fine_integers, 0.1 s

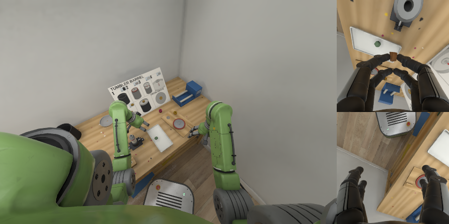R 399 -118 169, 0 0 -100, 18 98 0, 126, tips 18 -74 147, 18 74 147, -18 74 147, -18 -74 147. L 427 249 119, 24 -25 -94, 39 91 -14, 12, tips 18 15 147, 18 -13 147, -18 -7 145, -18 8 145. Base. Camera 103 16 770, 58 13 -80, 22 -98 0
39946,-11783,16854,2830,31268,6,12610,1842,-7383,14668,1842,7365,14673,-1842,7366,14673,-1842,-7365,14673,42716,24937,11900,5449,27861,-2933,1179,1807,1469,14695,1842,-1310,14676,-1842,-710,14506,-1842,843,14478,0,0,0

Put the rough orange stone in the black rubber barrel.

39988,-11768,16867,2828,31254,12,12610,1842,-7381,14669,1842,7362,14675,-1843,7362,14675,-1842,-7362,14675,41404,30639,13617,4773,28015,-2441,0,1808,1045,14513,1842,-633,14473,-1842,-658,14484,-1842,794,14458,0,-24,-1
